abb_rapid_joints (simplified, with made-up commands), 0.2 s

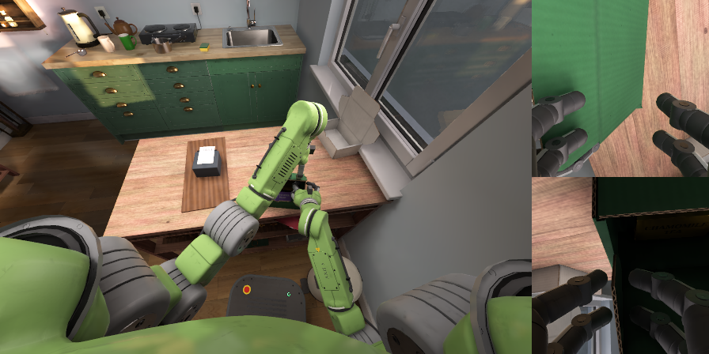R joints -23 -32 26 119 137 73 97, 496 -113 911, 82 -1 -57, 4 100 3, 17, tips 19 -18 146, 18 15 146, -18 16 147, -18 -15 147. L joints -34 4 79 39 115 145 -28, 521 -58 1018, 22 0 -98, 98 -1 22, 60, tips 19 38 147, 18 -38 147, -18 -38 147, -18 38 147. Torso joints 697. Base. Camera 105 6 1533, 57 5 -82, 9 -100 0
T_ROB_R: MoveAbsJ [-23.1,-31.5,26.0,118.7,137.3,73.4,96.7], v10, fine, tool0;
T_ROB_R: g_MoveTo 17.1;
T_ROB_R: Set_thumb [18.6,-17.9,146.3];
T_ROB_R: Set_index [18.4,15.2,146.4];
T_ROB_R: Set_middle [-18.4,15.8,146.8];
T_ROB_R: Set_ring [-18.4,-15.5,146.5];
T_ROB_L: MoveAbsJ [-33.5,3.8,79.4,39.1,115.0,144.8,-28.0], v10, fine, tool0;
T_ROB_L: g_MoveTo 59.6;
T_ROB_L: Set_thumb [18.7,37.8,146.9];
T_ROB_L: Set_index [18.4,-37.8,147.0];
T_ROB_L: Set_middle [-18.4,-37.7,147.0];
T_ROB_L: Set_ring [-18.4,38.0,146.7];
Set_torso [697.2];
Set_base [0.0,0.0,0.0];

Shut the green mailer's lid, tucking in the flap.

T_ROB_R: MoveAbsJ [-23.9,-34.5,27.3,122.2,136.5,75.7,94.3], v150, fine, tool0;
T_ROB_R: g_MoveTo 15.8;
T_ROB_R: Set_thumb [18.6,-15.7,146.3];
T_ROB_R: Set_index [18.4,15.0,146.1];
T_ROB_R: Set_middle [-18.4,15.9,146.9];
T_ROB_R: Set_ring [-18.4,-15.6,146.6];
T_ROB_L: MoveAbsJ [-33.4,3.9,79.4,38.7,115.1,145.1,-28.2], v20, fine, tool0;
T_ROB_L: g_MoveTo 59.9;
T_ROB_L: Set_thumb [18.7,37.5,147.1];
T_ROB_L: Set_index [18.4,-38.2,147.0];
T_ROB_L: Set_middle [-18.4,-38.2,147.0];
T_ROB_L: Set_ring [-18.4,38.3,146.8];
Set_base [0.1,0.2,0.0];
